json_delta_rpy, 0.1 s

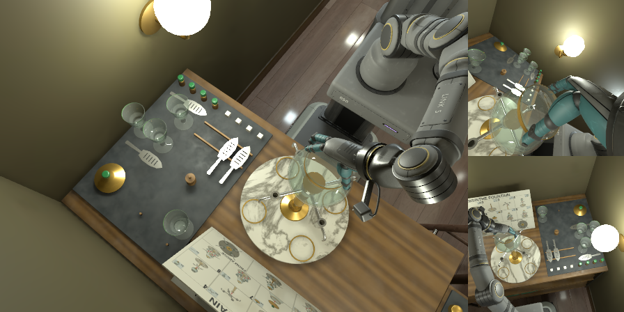R 504 20 416, 1 0 -100, -25 -97 0, 81, tips 12 -13 102, 17 91 103, 3 90 105. Base. Camera 779 0 1044, -27 -21 -94, -60 80 0

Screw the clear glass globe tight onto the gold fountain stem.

{"arm": {"rotation": {"roll": 0.1, "pitch": 0.0, "yaw": 1.2}, "thumb": {"thumb_x": 0.1, "thumb_y": -1.9, "thumb_z": -0.5}, "index": {"index_x": -0.4, "index_y": 2.0, "index_z": -1.3}, "middle": {"middle_x": -0.2, "middle_y": 2.1, "middle_z": -1.6}}}
